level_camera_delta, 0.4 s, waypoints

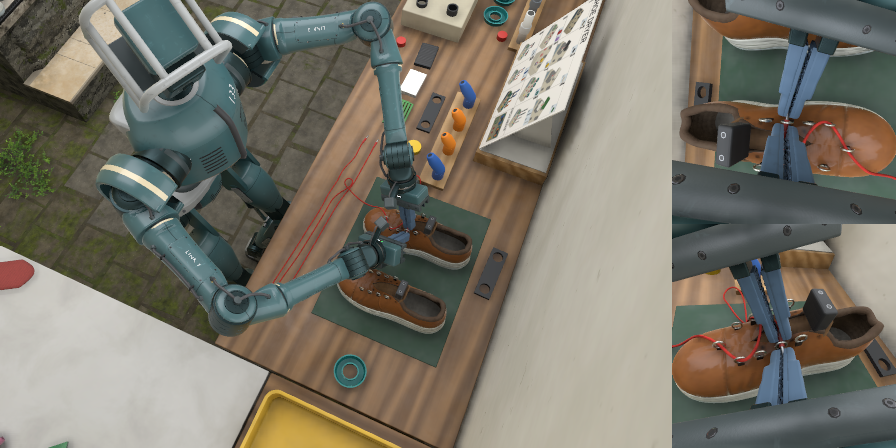R 143 1298 571, 62 55 55, 78 -38 -50, 2. L 158 1287 604, 18 89 -42, -78 39 49, 4. Base. Camera 1392, -2 90 43, 100 2 0

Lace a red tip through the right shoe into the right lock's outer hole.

R500500500500500500498 L500500500500500500515 B500500500
